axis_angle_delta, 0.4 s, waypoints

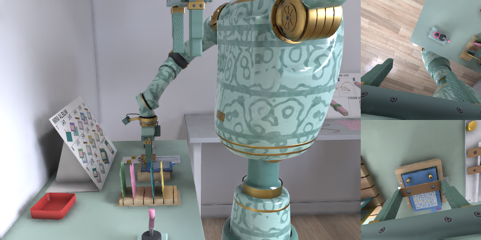R 318 -302 865, 1 0 -100, -20 -98 0, 79. L 333 318 1292, 0 0 -100, 0 -100 0, 110. Base. Camera 495 935 1321, -23 -94 -25, -97 24 -1

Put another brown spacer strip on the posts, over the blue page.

right position: 0.4 -0.1 -0.2; rotation: 0.07 0.09 -0.99 0.9; gripper: 7.6
left position: 0.0 0.0 0.0; rotation: -0.04 -1.00 0.00 0.2
base: 0.0 0.1 0.0
